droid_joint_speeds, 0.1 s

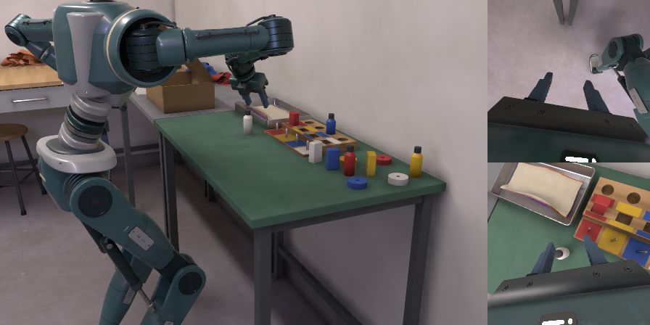R joints 95 22 -107 104 -123 56 70, 516 6 890, 51 26 -82, 44 -90 -1, 55. L joints 87 116 -147 132 41 -44 17, 128 396 702, 8 -3 -100, -31 -95 1, 60. Torso joints 352. Base. Camera -447 -1420 1305, 51 79 -34, 84 -54 -1

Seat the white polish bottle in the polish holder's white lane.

[-0.01, -0.17, 0.03, 0.03, -0.02, 0.08, 0.00, 0.50, 0.00, 0.00, 0.00, -0.01, 0.01, 0.01, -0.01, 0.45, 0.000, 0.000, 0.000, 0.00]
